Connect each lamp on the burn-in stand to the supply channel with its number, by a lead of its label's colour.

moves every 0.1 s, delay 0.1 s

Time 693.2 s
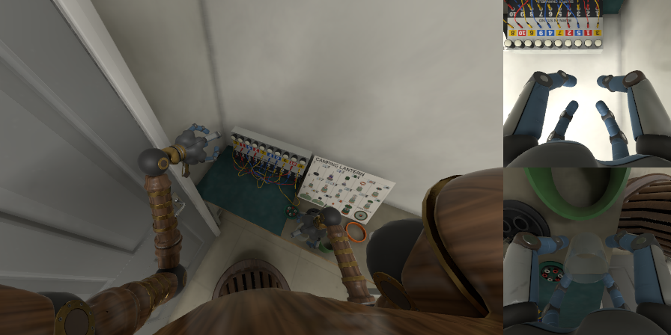C554 R573738314487599506406490467097t500441679i558500679m500558678r442500678e589659206 L457630380538548579421562500060t500540679i540500678m500460678r460500679e431673255 E490554

R499499499t500499501i502500501m500502501r499500501
Rt500504501i496500501m500496501r504500501
Rt500504501i496500501
Rt500506500i494500500m500495500r505500500
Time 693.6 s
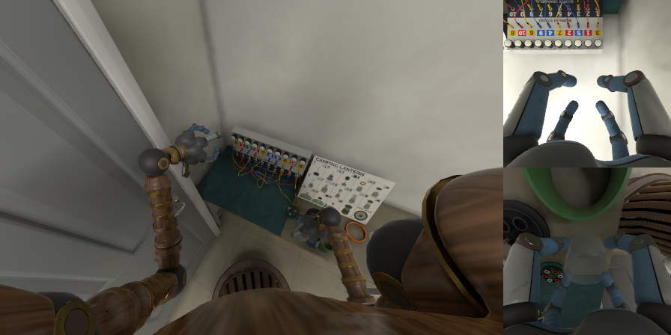C554 R573739314487599506406490467089t500445679i554500679m500554679r445500679e590659206 L457630380538548579421562500060t500540679i540500678m500460678r460500679e431673255 E490554

Rt500506500i494500500m500495500r505500500
Rt500506500i494500500m500495500r505500500
Rt500506500i494500500m500495500r505500500
Rt500500499i499500500m500495500r505500500
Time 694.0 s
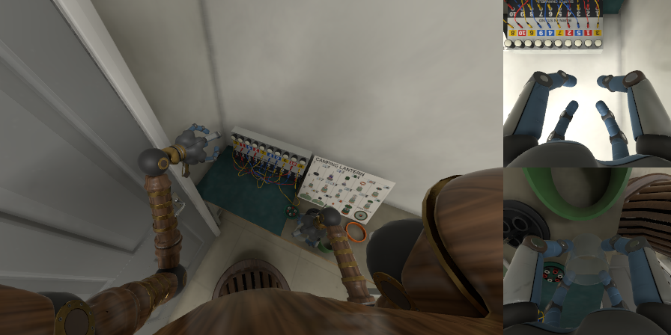C554 R573738314487599506406490467077t500452679i548500680m500549679r451500679e589659206 L457630380538548579421562500060t500540679i540500678m500460678r460500679e431673255 E490554

Rt500503499i497500499m500498499r502500499
R500500499t500507498i491500497m500493498r507500498
Rt500511497i485500495m500488496r512501496
Rt500512496i482500494m500484495r515500495
Rr515500495
Ri484499495
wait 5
R499496499
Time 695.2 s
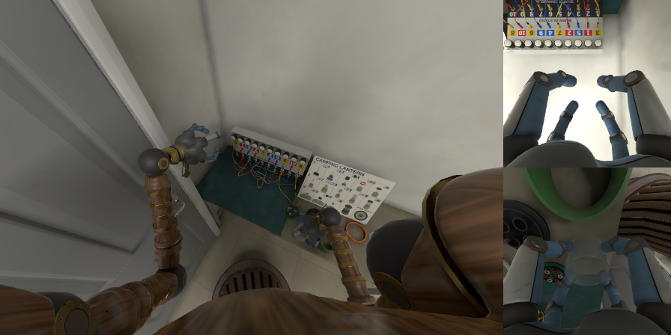C554 R573739314487599506406490467074t500454679i546501679m500547679r453500678e589659206 L457630380538548579421562500060t500540679i540500678m500460678r460500679e431673255 E490554

R498493499
R497491501
R494489503
R487487506
